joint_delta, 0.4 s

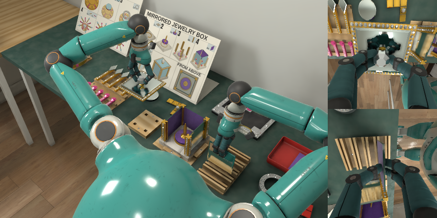R joints 137 51 -77 116 122 -87 -85, 348 -21 929, -17 0 -99, -99 0 17, 0, tips 0 -7 144, 12 8 146, -12 8 146. L joints 147 110 -90 114 -66 107 -53, 397 387 994, 0 0 -100, -1 -100 0, 22, tips 0 19 144, 12 -19 146, -12 -20 146. Torso joints 335. Base. Camera -300 -313 1798, 54 46 -70, 64 -77 0

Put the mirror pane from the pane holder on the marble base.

R580488548398592411480500t500528482i500478488m500476486 L500500500499500501500485t500472486i500525489m500526488 B500500500
